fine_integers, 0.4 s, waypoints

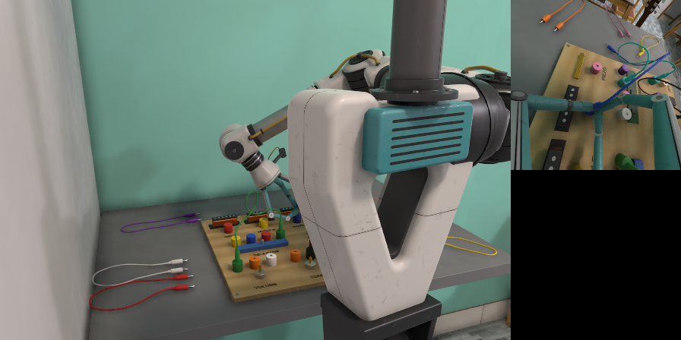R 550 -227 32, -26 -60 -76, -92 40 0, 5, tips 0 -11 164, 7 6 166, -1 7 167. Base. Camera -342 344 516, 86 -41 -31, -43 -90 -1
54957,-22706,3222,13753,-20930,5079,493,0,-1060,16356,684,637,16639,-132,652,16664,0,0,0

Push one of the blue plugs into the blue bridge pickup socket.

55026,-22626,2445,13766,-20928,5049,228,0,133,15709,-861,-465,15540,950,-593,15504,-3,-1,0
